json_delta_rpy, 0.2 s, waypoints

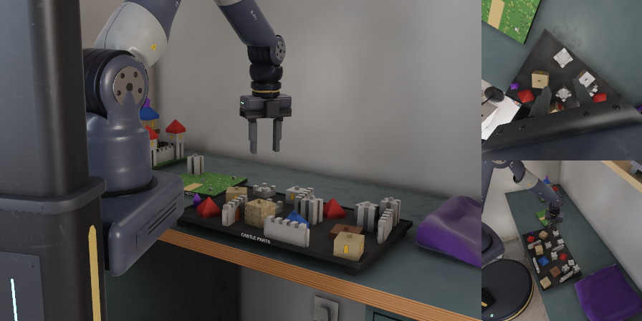R 483 -190 892, 1 0 -100, 55 -84 0, 46. Base. Camera -829 -439 1202, 94 22 -25, 23 -97 1

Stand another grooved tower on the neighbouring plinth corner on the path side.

{"arm": {"position": {"x": -35.1, "y": -37.8, "z": 0.5}, "rotation": {"roll": 0.2, "pitch": 0.5, "yaw": 7.5}}, "base": {"forward": -0.1, "left": 0.0, "turn_left": 0.0}}
